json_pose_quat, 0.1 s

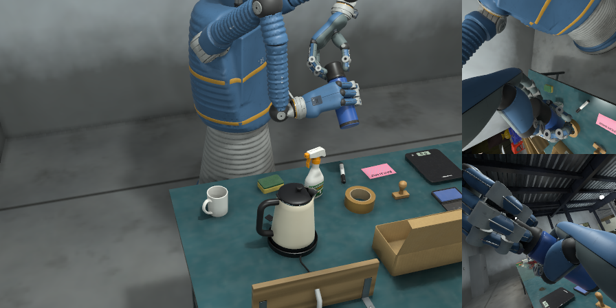R 658 -201 335, 40 86 -30, 76 -14 63, 4, tips 26 59 195, 36 99 198, 8 79 194, -21 88 191. L 579 -206 421, 53 -46 -71, 84 42 35, 63, tips 15 -30 197, 39 -115 199, 8 -121 200, -22 -111 194. Camera 1196 -2027 1288, -43 71 -56, 86 51 -2
{"right": {"position": [0.658, -0.201, 0.335], "rotation": [0.119, -0.481, -0.646, -0.580], "gripper": 0.004, "thumb": [0.026, 0.059, 0.195], "index": [0.036, 0.099, 0.198], "middle": [0.008, 0.079, 0.194], "ring": [-0.021, 0.088, 0.191]}, "left": {"position": [0.579, -0.206, 0.421], "rotation": [0.376, 0.537, 0.754, -0.035], "gripper": 0.063, "thumb": [0.015, -0.030, 0.197], "index": [0.039, -0.115, 0.199], "middle": [0.008, -0.121, 0.200], "ring": [-0.022, -0.111, 0.194]}}

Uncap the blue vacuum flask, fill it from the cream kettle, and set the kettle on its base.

{"right": {"position": [0.660, -0.201, 0.336], "rotation": [0.100, -0.485, -0.632, -0.595], "gripper": 0.000, "thumb": [0.028, 0.078, 0.189], "index": [0.036, 0.088, 0.195], "ring": [-0.021, 0.086, 0.191]}, "left": {"position": [0.578, -0.205, 0.423], "rotation": [0.361, 0.367, 0.849, -0.117], "gripper": 0.048, "thumb": [0.033, -0.061, 0.192], "index": [0.037, -0.098, 0.195], "middle": [0.008, -0.107, 0.196]}}
